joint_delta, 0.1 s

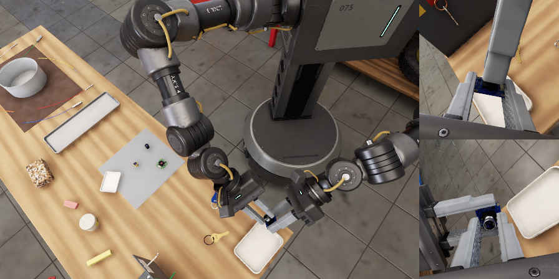R joints -55 128 24 101 2 19 -47, 608 -318 140, 44 63 -64, 39 -78 -50, 20. L joints 74 -14 -77 57 -32 -16 -149, 621 -300 121, 38 -78 -50, -81 -2 -59, 31. Torso joints 574. Camera 759 -419 819, -49 -4 -87, 4 100 -6

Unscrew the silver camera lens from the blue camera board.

R479478549497459504782500 L500500500499500500500490
